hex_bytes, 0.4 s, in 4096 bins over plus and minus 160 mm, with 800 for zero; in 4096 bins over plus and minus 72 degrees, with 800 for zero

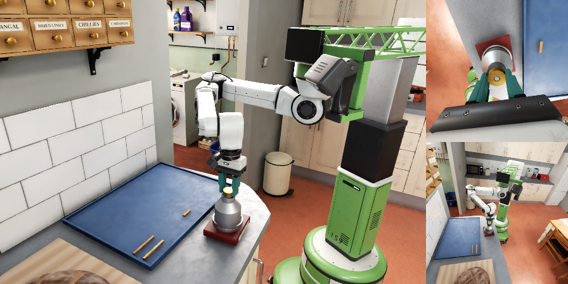R 57 529 832, 0 100 0, -87 0 50, 36. Base. Camera 689, 0 40 92, 100 -1 0

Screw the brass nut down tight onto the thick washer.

7F98068027FF809C41FFF800800800
